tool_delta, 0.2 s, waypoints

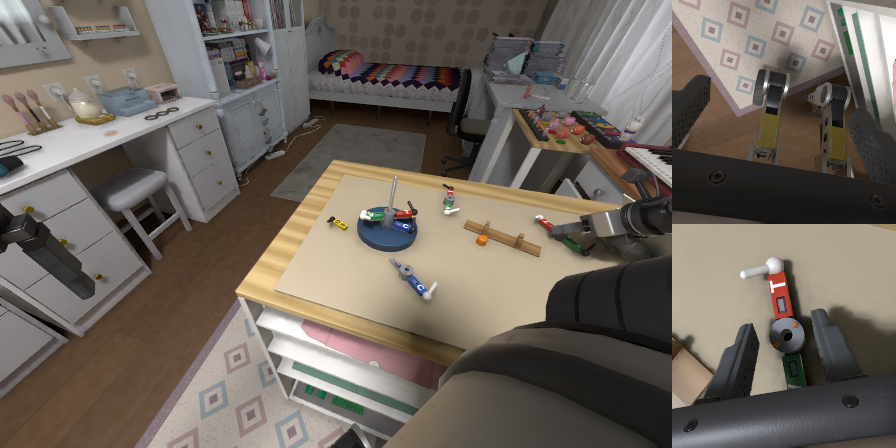R 553 399 438, -14 76 63, 98 0 21, 43. L -308 213 114, 0 100 0, 82 0 57, 110. Base. Head -34 41. Camera 441, 0 66 75, 100 0 0

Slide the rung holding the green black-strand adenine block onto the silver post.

R494500507 L500500500 B500500500 E501500
